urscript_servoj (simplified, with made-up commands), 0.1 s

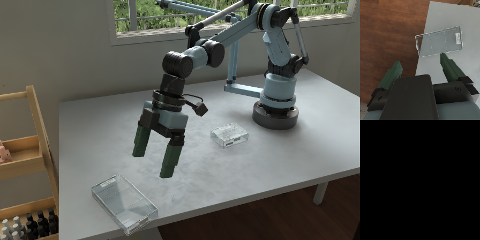R joints 16 44 99 0 67 9, 581 -163 155, 38 -11 -92, -40 -91 -6, 94. Camera 1037 133 575, -77 -39 -51, -45 89 0
servoj([0.2734, 0.7631, 1.7271, 0.0011, 1.1674, 0.1516])
rq_move(0)

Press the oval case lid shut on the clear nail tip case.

halt
